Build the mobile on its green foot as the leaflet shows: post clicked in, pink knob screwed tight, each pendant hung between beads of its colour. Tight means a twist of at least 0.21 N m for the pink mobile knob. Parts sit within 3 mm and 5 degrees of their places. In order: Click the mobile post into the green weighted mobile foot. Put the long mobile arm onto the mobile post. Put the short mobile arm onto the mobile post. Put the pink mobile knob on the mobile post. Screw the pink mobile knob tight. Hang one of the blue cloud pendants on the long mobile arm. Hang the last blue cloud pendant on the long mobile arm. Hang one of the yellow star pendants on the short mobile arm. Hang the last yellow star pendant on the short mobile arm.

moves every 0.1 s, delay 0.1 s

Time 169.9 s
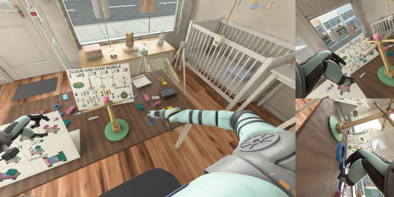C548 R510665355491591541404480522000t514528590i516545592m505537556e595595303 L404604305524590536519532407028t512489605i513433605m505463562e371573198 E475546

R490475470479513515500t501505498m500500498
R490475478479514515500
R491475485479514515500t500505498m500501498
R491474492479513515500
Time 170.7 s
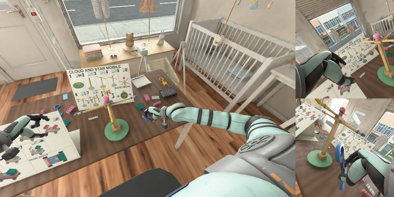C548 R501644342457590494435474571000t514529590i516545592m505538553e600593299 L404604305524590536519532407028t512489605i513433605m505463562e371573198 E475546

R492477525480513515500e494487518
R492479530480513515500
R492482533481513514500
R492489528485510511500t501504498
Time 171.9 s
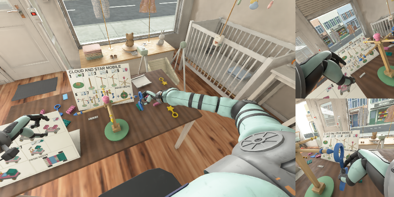C548 R491632361424560474467499594000t514528590i516545592m506537555e591588312 L404604305524590536519532407028t512489605i513433605m505463562e371573198 E475546

hold
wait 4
R498499498500501500500
R495499497501502500500
R491498496501502500500
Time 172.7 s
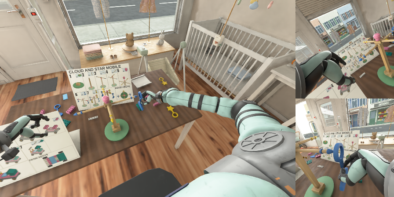C548 R491633361424560475468499595000t514528590i516545592m506537556e591589311 L404604305524590536519532407028t512489605i513433605m505463562e371573198 E475546

R489498495501502500500
R488498494
R488498494
R489500494
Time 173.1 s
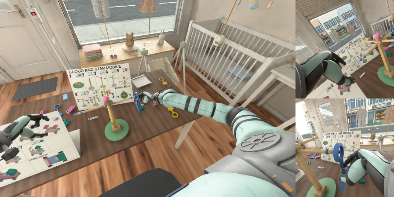C548 R485632359424560477470498595000t514528590i516545592m506537556e587596308 L404604305524590536519532407028t512489605i513433605m505463562e371573198 E475546

R491501495
R495502497
R498504498
R500504498
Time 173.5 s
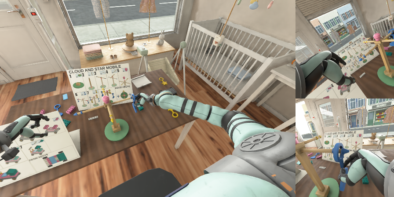C548 R482634358423560477470498595000t514528590i516545592m506537556e585599307 L404604305524590536519532407028t512489605i513433605m505463562e371573198 E475546

R501503499
hold
hold
hold
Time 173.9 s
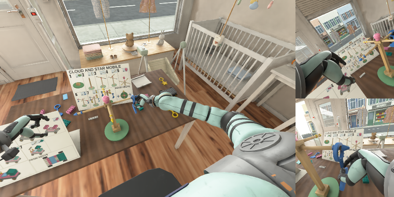C548 R482635358423560478470497595000t515528590i516545592m506537556e585599307 L404604305524590536519532407028t512489605i513433605m505463562e371573198 E475546

Rt500501499i500499499 L498495499501503503500
Rt499500500i500499500 L496490498501507507500
Rt500499500i500501500 L492485497502511511500
Rt500498500i500502500 L489481496503514515500
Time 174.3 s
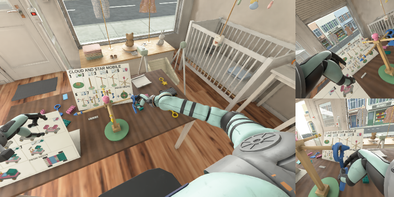C548 R482635358424560478470498595001t514528590i516546592m506537557e585599307 L402600304519591536507535407028t512489605i513433605m505463562e370566198 E475546

Rt500497500i500503500 L487478495503517517500
R502497500t500497500i500503500 L486477495503517517500
R505495501500500501500t500492501i499510500m500500502 L486477495503516516500
R508493502t499488500i498515499m500500504 L488479495503515515500
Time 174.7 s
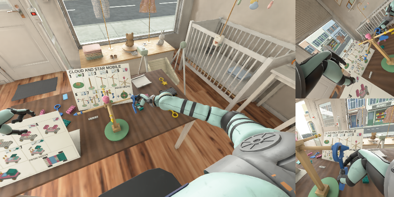C548 R483635358423560477470497595008t514523590i515551592m506537557e586598307 L395591303504593537474537411028t512489605i513433605m505463562e369549196 E475546

R511490504t499492500m500500504 L490482496503514513500
R514486506m500500503 L492486497502512511500
R516479506501500500500m500500502 L495490498502508508500
R516472505 L497493498501505505500
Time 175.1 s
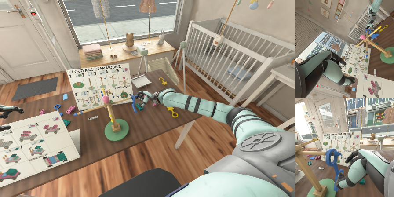C548 R488629360423560478470497595022t513515590i514563591m506536561e591592309 L391585302496591541453534419028t512489605i513433605m505463562e369544194 E475546

R513464504502499499500 L499495498500503503500
R510456502503499499500
R507449500504500498500
R505445498505500497500
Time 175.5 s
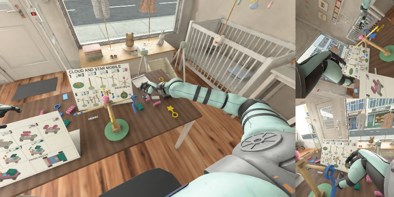C548 R493610362425563481470493595022t513515590i514563591m506536562e597582311 L390584301494591541450533420028t512489605i513433605m505463562e369544194 E475546

R504443498505500497500
R505443497506501497500
R507444497507501496500
R508447496509500495500
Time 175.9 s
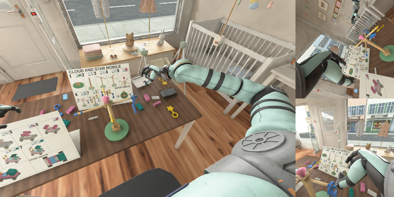C548 R495586361428569488471486595022t513515590i514563591m506536562e601568314 L390584301494591541450533420028t512489605i513433605m505463562e369544194 E475546

R511454495511500493500
R514464495514501492500
R515482495516502491500
R514500495515502491500
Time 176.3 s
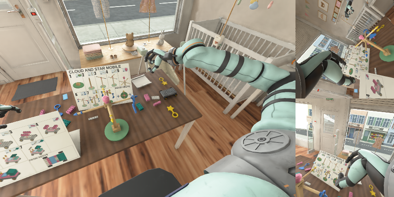C548 R501571360437578505470470591022t513515590i514563591m506536562e605556312 L390584302494591541450533420028t512489605i513433605m505463562e369544194 E475546

R510510496512501493500
R506513497508500495500
R503508498
hold
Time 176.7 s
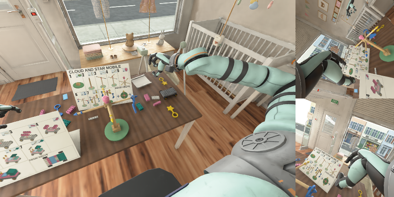C548 R504576360444581515468461586022t513515590i514563591m506536562e607558310 L390584302494591541450533420028t512489605i513433605m505463562e369544194 E475546

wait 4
L500499499
hold
L500499499
hold
hold
